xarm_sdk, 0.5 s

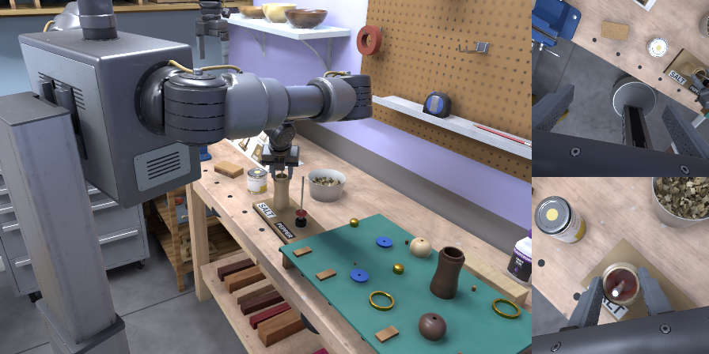R 559 -18 142, 37 25 -90, 58 -81 1, 43. L 550 289 469, 0 0 -100, 0 -100 0, 110. Base. Camera -319 -783 725, 65 61 -45, 69 -72 1
right.set_servo_cartesian([559.3, -17.7, 142.0, 179.3, -26.4, 35.8])
right.set_gripper_position(334)
left.set_servo_cartesian([550.5, 289.2, 469.4, -180.0, -0.2, 0.0])
left.set_gripper_position(850)
base.move(0.0, 0.0, 0.0)

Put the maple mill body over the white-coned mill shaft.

right.set_servo_cartesian([559.8, -18.8, 146.9, 179.5, -25.1, 35.8])
right.set_gripper_position(257)
left.set_servo_cartesian([554.6, 289.8, 467.8, -180.0, 0.0, 0.0])
